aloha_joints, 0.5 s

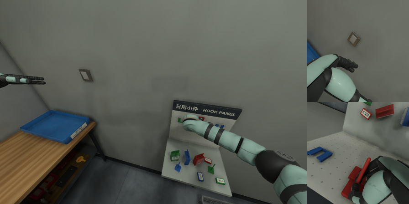R joints 65 26 -70 73 49 -99 -59, 628 -152 272, 90 -44 -3, -5 -3 -100, 0, tips 15 31 90, 16 46 92, 6 38 54. L joints -49 69 89 122 128 -73 115, 280 466 624, 67 -70 -26, -63 -72 30, 81, tips 13 10 103, 18 -89 104, 3 -89 105. Torso joints 400. Base. Camera 83 25 751, 80 21 -57, 26 -97 0
[-0.858, 1.208, 1.547, 2.131, 2.231, -1.268, 2.001, 1.00, 0.013, 0.010, 0.103, 0.018, -0.089, 0.104, 0.003, -0.089, 0.105, 1.138, 0.450, -1.214, 1.282, 0.851, -1.734, -1.027, 0.00, 0.015, 0.031, 0.090, 0.016, 0.046, 0.092, 0.006, 0.038, 0.054, 0.400, 0.000, 0.000, 0.000]

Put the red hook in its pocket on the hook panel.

[-0.858, 1.208, 1.547, 2.132, 2.231, -1.268, 2.001, 1.00, 0.013, 0.010, 0.103, 0.018, -0.089, 0.104, 0.003, -0.089, 0.105, 1.128, 0.447, -1.224, 1.269, 0.833, -1.699, -1.035, 0.00, 0.016, 0.035, 0.089, 0.017, 0.042, 0.090, 0.006, 0.038, 0.054, 0.400, 0.000, 0.000, 0.000]
